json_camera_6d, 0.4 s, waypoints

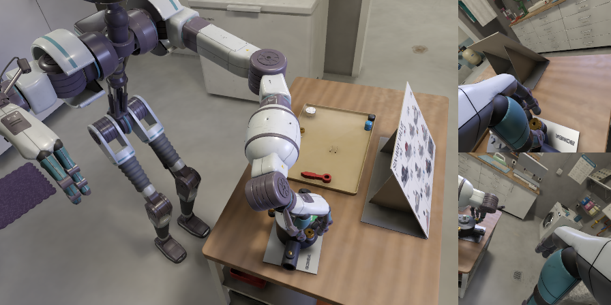R -345 48 733, 12 71 69, 76 38 -52, 119, tips 21 -14 152, 30 130 154, 6 130 155. L 226 221 994, 11 73 68, -88 38 -27, 30, tips 21 -33 153, 34 -83 154, 9 -83 154. Base. Camera 1795, -12 -71 -69
{"right": {"position": [-0.345, 0.048, 0.733], "rotation": [0.638, -0.589, 0.496, 0.761, 0.384, -0.523], "gripper": 0.119, "thumb": [0.021, -0.014, 0.152], "index": [0.030, 0.130, 0.154], "middle": [0.006, 0.130, 0.155]}, "left": {"position": [0.226, 0.221, 0.994], "rotation": [0.454, 0.569, -0.685, -0.884, 0.381, -0.270], "gripper": 0.030, "thumb": [0.021, -0.033, 0.153], "index": [0.034, -0.083, 0.154], "middle": [0.009, -0.083, 0.154]}, "base": [0.000, 0.000, 0.000]}

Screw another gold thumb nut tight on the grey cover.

{"right": {"position": [-0.346, 0.048, 0.733], "rotation": [0.638, -0.591, 0.495, 0.761, 0.383, -0.524], "gripper": 0.119, "thumb": [0.021, -0.014, 0.152], "index": [0.030, 0.130, 0.154], "middle": [0.006, 0.130, 0.155]}, "left": {"position": [0.224, 0.221, 0.995], "rotation": [0.728, 0.414, -0.547, -0.676, 0.570, -0.467], "gripper": 0.030, "thumb": [0.021, -0.033, 0.153], "index": [0.034, -0.084, 0.154], "middle": [0.009, -0.083, 0.154]}, "base": [0.000, 0.000, 0.000]}
